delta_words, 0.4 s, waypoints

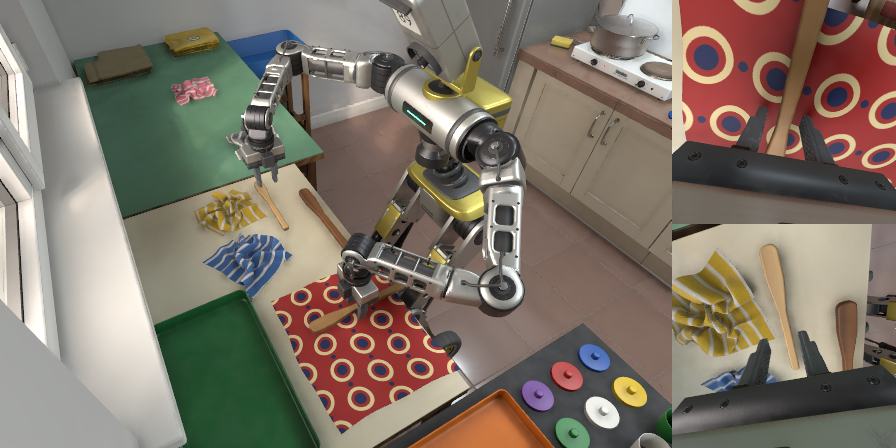R -200 814 971, 0 100 0, 88 0 48, 37. L 53 904 595, 1 100 0, 49 -1 -87, 43. Base. Camera 919, 0 72 70, 100 0 0

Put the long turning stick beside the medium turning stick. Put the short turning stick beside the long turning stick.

R right 0 L left 3 up 37 away 5 cw 4 B500500500
